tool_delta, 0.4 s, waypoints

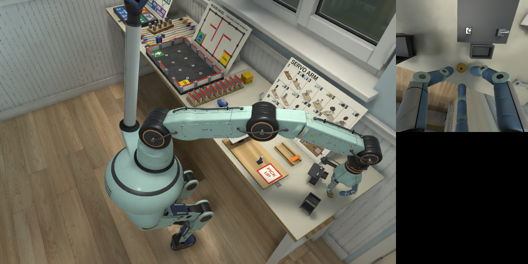R 557 931 533, 0 100 1, 92 0 40, 38, tips 0 -27 147, 23 13 147, -23 13 147. Base. Camera 1734, 1 75 66, 100 -2 0

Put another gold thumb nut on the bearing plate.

R499500537i500500500m500500500 B500500500
